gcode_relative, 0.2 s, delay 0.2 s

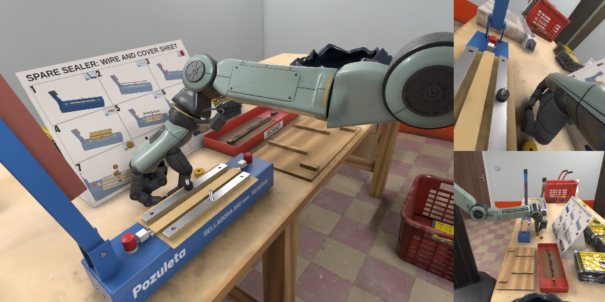R 147 677 3, -6 -4 -100, -56 83 0, 2, tips 22 41 128, 25 70 130, 8 54 76, -13 50 68. Base. Camera -239 406 352, 83 28 -48, 27 -96 -9

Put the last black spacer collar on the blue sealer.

G91 G1 X0.0 Y0.0 Z26.3 A0.0 B0.0 C0.0 S0.0
